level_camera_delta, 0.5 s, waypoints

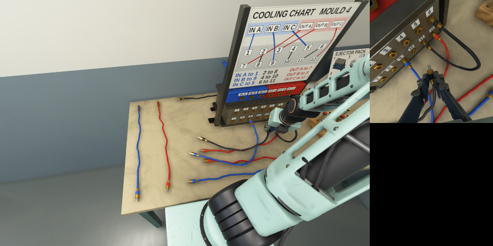R 407 589 448, 15 91 38, 94 0 -35, 15. Base. Head -9 50. Camera 690, 0 77 64, 100 0 0

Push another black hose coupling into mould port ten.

R553499506500458500485 B500500500
